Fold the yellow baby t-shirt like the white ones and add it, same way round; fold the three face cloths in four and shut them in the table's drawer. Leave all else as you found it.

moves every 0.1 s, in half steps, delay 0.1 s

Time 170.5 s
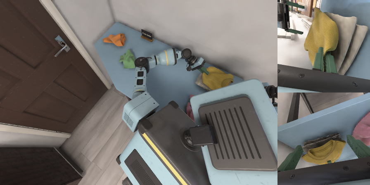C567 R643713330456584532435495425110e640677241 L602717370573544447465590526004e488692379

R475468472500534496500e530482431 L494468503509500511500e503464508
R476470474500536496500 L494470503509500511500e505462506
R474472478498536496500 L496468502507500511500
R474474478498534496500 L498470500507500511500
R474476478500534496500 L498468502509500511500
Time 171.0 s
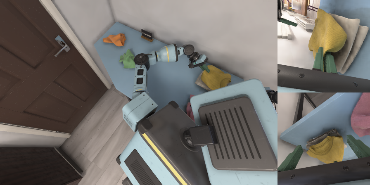C567 R637706324472586542415498448110e647672225 L601710370568554450456584532004e489684381

R474476478500534496500 L498464502509500511500
R472478480498534496500 L500464500511500515500
R472482482498534496500 L502464498514500519500
R472484482498534496500 L504460496516500521500
R472486482498534496500 L506456495516500521500
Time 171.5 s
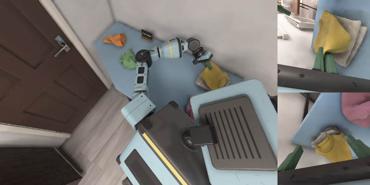C567 R629700318490588547403501477110e648666218 L601701371560567456446574540004e493675381

R471486485504530496500 L509456493514500521500
R471488487510524497500e499480488 L511456491514500521500e543448490
R469488489512522499500 L513458489516500521500e547448486
R467488489512524499500 L513458489516500521500e549452482
R465488493514524497500 L513462491516500519500e550454479
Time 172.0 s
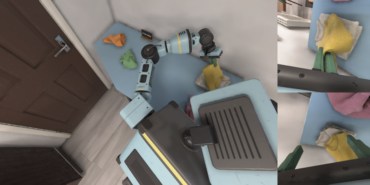C567 R621696314506585552400505504110e648660215 L603689369545583467433556549004e505662379

R463492493512522497500 L511470491516500521500e546456476
R463486495514522497500 L511468489516500521500
R463490495512524499500 L513474491516500523500
R460490498512524499500 L513474491518500524500
R460492498512522497500 L513474491518500524500
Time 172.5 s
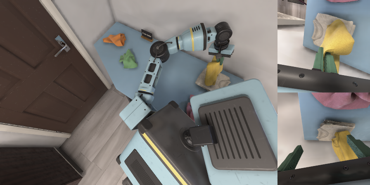C567 R612693313520578559404505526110e647657219 L607681366528594479425535556004e518651372

R458494500514522497500 L511478491518500522500
R458494500514524497500 L511482491518500522500
R458494502512524497500 L505486493518500522500
R456494502512522497500e469474557 L504490498518500522500
R454496504512522499500 L498492502516500523500
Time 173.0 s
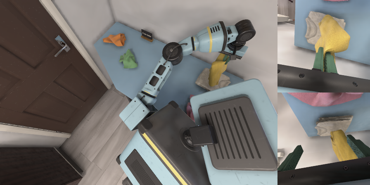C567 R601691312536570562412503547110e642653231 L610675364507600495420508560004e533642360

R458496504512522499500 L496496502516500525500
R474498502508514499500 L496498502518500522500
L496498502518500522500
L496498502518500522500
L496498502518500522500e536492453
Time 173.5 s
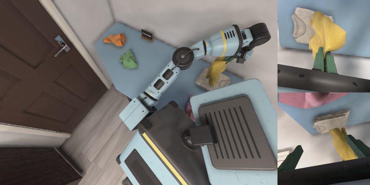C567 R592690313546564561420500560110e635650242 L609674365485598511421482559004e543640349

L494498505518500522500e535486447
L494496503516500521500e533490447
L498496500509500513500
hold
hold
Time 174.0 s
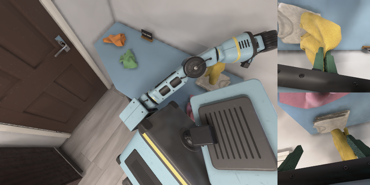C567 R592690313545565561420500560110e635650242 L608673365468592524427460555004e552639337

hold
hold
L500500500
hold
hold
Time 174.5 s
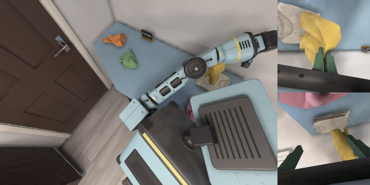C567 R592690313545565562420500560110e635650242 L608673365468592524427460555004e552639337

hold
hold
hold
hold
hold
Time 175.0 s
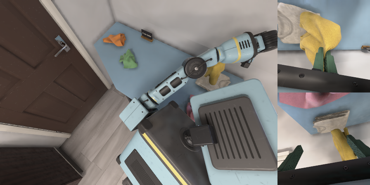C567 R592690313545565561420500560110e635650242 L608673365468592524427460555004e552639337

hold
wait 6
L496500500
L480500496500500498500
L461500493497500494500e438460554
R498500500 L449500490495500492500e427458557
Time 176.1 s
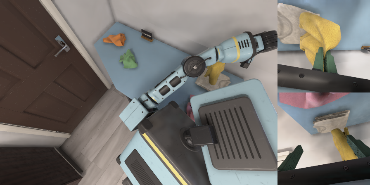C567 R593690313545565562420500560110e635650242 L606673365468592524426460555004e549637340

L445502487493500493500e426466553
L444502485493500493500
L444504485493500495500
L447506487493500495500
L453504486493500493500
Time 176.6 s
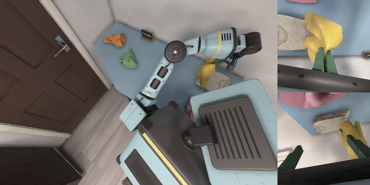C567 R592690313545565562420500560110e635650242 L592674362474595520424468557004e529629354

L455506486493500493500
L459506486493500493500e448494523
L461508485493500493500e451494518
L464508483493500495500
L469510485495498494500
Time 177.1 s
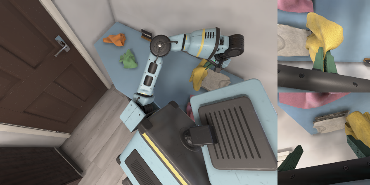C567 R592690313545565562420500560110e635650242 L580676358481597514422477558004e514627362

L472516482495500494500
L474524480496500496500e474522524
L474530480496500496500e478530526
L476536482
L478540484498500496500
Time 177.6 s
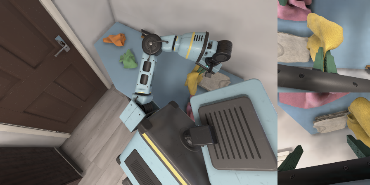C567 R592690313545564562420500560110e635650242 L572681353486598511421482559004e505631367

L483540485498500496500e484532522
L483540493496500496500e486542525
L486538499496500496500
L488532505495500494500
L487530509495500494500
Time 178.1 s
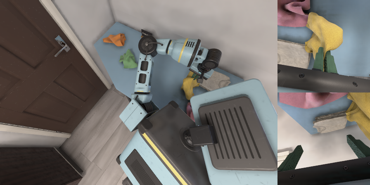C567 R592690313545565562420500560110e635650242 L567692350489599508421487559004e501639373

L485528511495500494500
L483528514495500494500
L481528516495500494500
L485522511495500494500
L492512505
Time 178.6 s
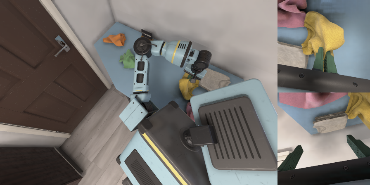C567 R592690313545565562420500560110e635650242 L563700353495600504420493560004e493645376

R500500500
L500500500
hold
hold
hold
L491510507498500498500
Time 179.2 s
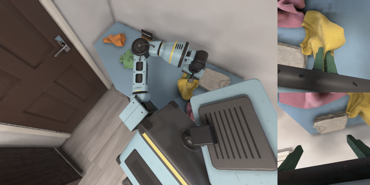C567 R592690313545565561420500560110e635650242 L562701354496600503420495560004e491647377

L481522514498500496500
L478528518495500494500
L479526518495500492500
L479524516493500491500
L479524514491500489500e446524503
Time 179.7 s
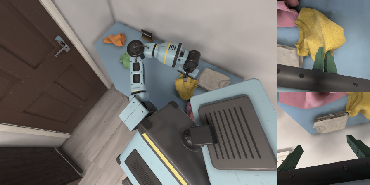C567 R592690313545565562420500560110e635650242 L557707358501600500420501560004e484651378

L479524516491500487500e448522499
L479524518491500487500
L478524518489500487500
L477524516489500485500
L477524516491500487500
